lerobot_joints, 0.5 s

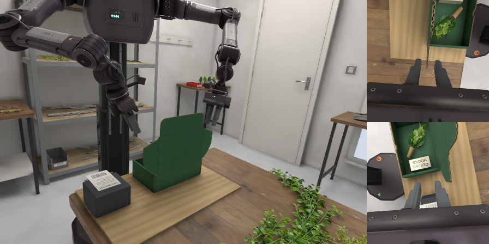R joints 43 34 -64 88 -67 -17 30, 448 -53 255, -2 42 -91, 100 9 2, 26. L joints 82 62 -119 98 -44 1 45, 433 282 247, 5 -24 -97, -98 -20 0, 25. Torso joints 943. Base. Camera 1177 -292 517, -82 49 -29, 49 87 7
{"right_j1.pos": 43.3, "right_j2.pos": 34.2, "right_j3.pos": -63.7, "right_j4.pos": 87.6, "right_j5.pos": -67.5, "right_j6.pos": -16.7, "right_j7.pos": 29.6, "right_grip.pos": 23, "left_j1.pos": 81.5, "left_j2.pos": 62.1, "left_j3.pos": -118.8, "left_j4.pos": 98.0, "left_j5.pos": -43.9, "left_j6.pos": 1.0, "left_j7.pos": 45.2, "left_grip.pos": 23, "t1.pos": 942.8, "forward.pos": 0.0, "left.pos": 0.0, "turn_left.pos": 0.0}

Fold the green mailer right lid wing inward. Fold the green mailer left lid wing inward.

{"right_j1.pos": 54.3, "right_j2.pos": 18.1, "right_j3.pos": -70.2, "right_j4.pos": 67.0, "right_j5.pos": -73.8, "right_j6.pos": -21.2, "right_j7.pos": 25.6, "right_grip.pos": 23, "left_j1.pos": 81.7, "left_j2.pos": 62.2, "left_j3.pos": -118.8, "left_j4.pos": 98.3, "left_j5.pos": -44.0, "left_j6.pos": 0.8, "left_j7.pos": 45.3, "left_grip.pos": 23, "t1.pos": 942.8, "forward.pos": 0.1, "left.pos": 0.2, "turn_left.pos": 0.0}
